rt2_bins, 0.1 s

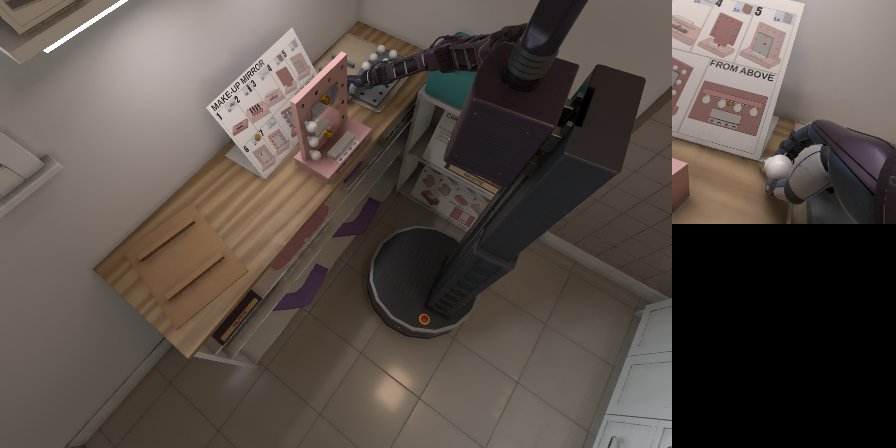R 600 -288 821, 33 44 -83, 94 -23 25, 27, tips 13 19 105, 20 58 106, 4 59 105, -8 33 49, -18 33 44. Base. Camera 74 592 1817, 24 -36 -90, -87 -50 -4

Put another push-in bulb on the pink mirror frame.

0 120 132 136 123 125 129 218 128 128 128 128 128 128 128 128 128 128 128 128 128 129 127 128 128 128
